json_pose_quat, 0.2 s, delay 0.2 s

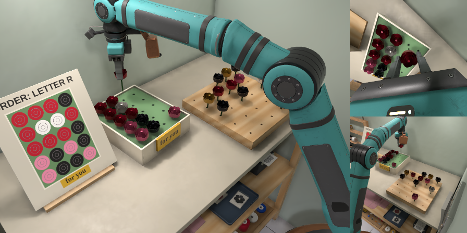R 886 275 977, 0 0 -100, 81 -58 0, 40. Camera 71 706 1515, 60 -50 -63, -63 -77 1
{"arm": {"position": [0.886, 0.275, 0.977], "rotation": [0.000, 0.889, 0.457, -0.001], "gripper": 0.040}}

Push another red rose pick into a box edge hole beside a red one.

{"arm": {"position": [0.886, 0.275, 0.937], "gripper": 0.037}}
